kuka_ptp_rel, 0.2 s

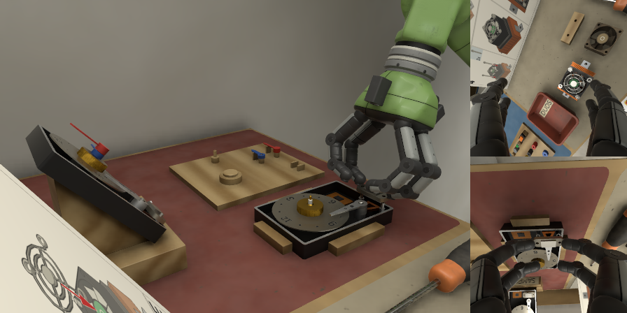R joints 30 -30 56 98 141 125 40, 433 -381 43, 39 -13 -91, 37 93 2, 37, tips 18 -26 132, 18 26 132, -18 21 130, -18 -21 130. L joints -26 41 -3 99 123 144 152, 611 -56 148, 39 -19 -90, -92 -10 -38, 126, tips 18 74 147, 18 -74 147, -18 -74 147, -18 74 147. Torso joints 687. Camera 887 -235 273, -74 -57 -37, -60 80 -3

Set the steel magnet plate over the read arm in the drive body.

R: PTP_REL {A1 0.00, A2 0.12, A3 -0.46, A4 -0.03, A5 0.34, A6 -0.58, A7 0.32}
R: GRIP(21.9)
R: SET_thumb({thumb_x 0.0, thumb_y 1.0, thumb_z -0.9})
R: SET_index({index_x 0.0, index_y -2.0, index_z -1.0})
R: SET_middle({middle_x 0.0, middle_y -1.7, middle_z -0.9})
R: SET_ring({ring_x 0.0, ring_y 1.7, ring_z -0.9})
